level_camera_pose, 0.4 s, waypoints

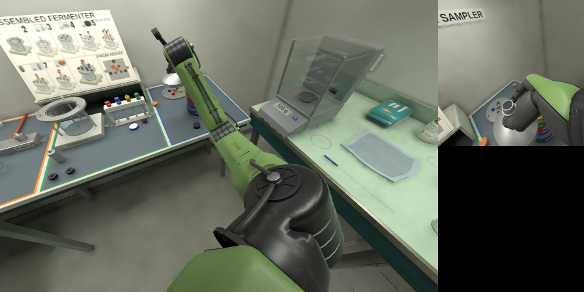R -195 271 668, -64 64 41, 55 1 84, 17, tips 15 24 124, 15 67 125, 6 45 63, -10 42 56. Base. Camera 517, 0 75 66, 100 0 0
R451568417436564541555501584017t500500500i500500500m500500500r500500500 B500500500

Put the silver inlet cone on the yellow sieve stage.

R471554431443564551566500575002t502521494i504480494
